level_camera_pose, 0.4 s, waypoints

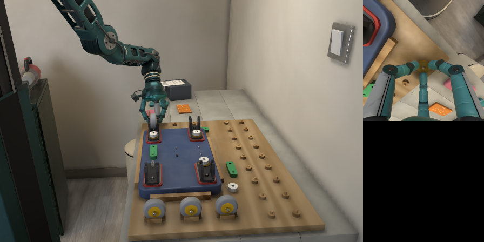R -108 482 1123, 0 100 0, -27 0 96, 23, tips 0 -20 152, 18 10 152, -17 10 153. Base. Camera 1323, -1 40 92, 100 1 0
R473621531500600500473500596023t500500500i500500500m500500500 B500500500

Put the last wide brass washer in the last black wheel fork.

R473620531500600499473500596014t500506500i496498500m501500500
